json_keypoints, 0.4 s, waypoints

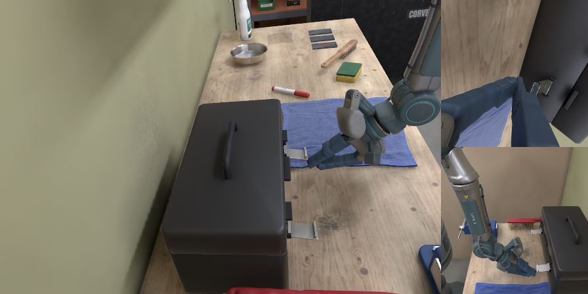R 518 -357 45, 71 -26 -65, 61 -24 76, 0. Camera 772 242 602, -5 -80 -60, -97 17 -14
{"arm": {"points": [432.7, -325.3, 123.7, 511.9, -354.6, 37.8, 524.0, -359.4, 53.0]}}

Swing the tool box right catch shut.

{"arm": {"points": [459.3, -332.4, 130.9, 538.5, -361.8, 45.1, 550.7, -366.6, 60.4]}}
